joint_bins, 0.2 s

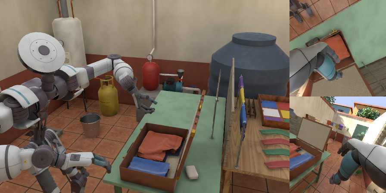R joints 98 89 -83 132 65 -26 42, 596 -277 327, 28 39 -88, 87 28 40, 99, tips 21 -2 153, 30 118 155, 6 118 155. L joints 116 84 -97 137 56 -75 -110, 598 408 323, 93 20 -30, 30 6 95, 36, tips 21 -30 153, 29 -86 154, 6 -86 155. Torso joints 499. Base. Camera 1158 -945 1114, -38 82 -44, 91 41 -2

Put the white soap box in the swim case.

128 128 128 128 129 128 127 212 128 128 128 128 128 128 128 128 128 128 128 128 128 128 128 128 77 128 128 128 128 128 128 128 128 128 128 134 110 134
